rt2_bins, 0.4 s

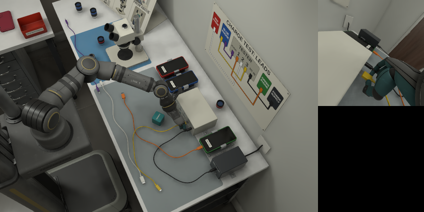R 580 -123 40, 23 -7 -97, -4 -100 7, 6, tips 14 25 91, 15 50 93, 6 38 53. Base. Camera 215 -637 1300, 22 45 -87, 90 -43 0

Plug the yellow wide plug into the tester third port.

0 130 128 128 127 128 127 255 128 128 127 128 128 128 128 128 128 128 128 128
